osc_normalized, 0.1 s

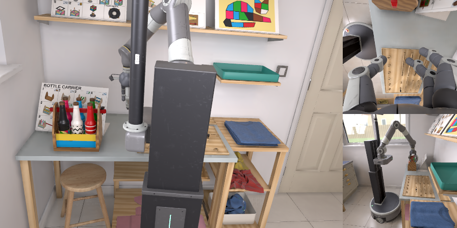R 480 264 268, 5 -2 -100, 99 13 5, 50, tips 0 -47 178, 30 57 178, 0 26 178, -30 57 178. Base. Camera -971 51 814, 92 -2 -38, 1 -100 9

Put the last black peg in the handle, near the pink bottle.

[0.028, -0.135, -0.039, 0.000, 0.000, 0.000, 0.35, 0.000, 0.000, 0.000, 0.000, 0.000, 0.000, 0.000, 0.000, 0.000, 0.000, 0.000, 0.000, 0.000, 0.000, 0.000]
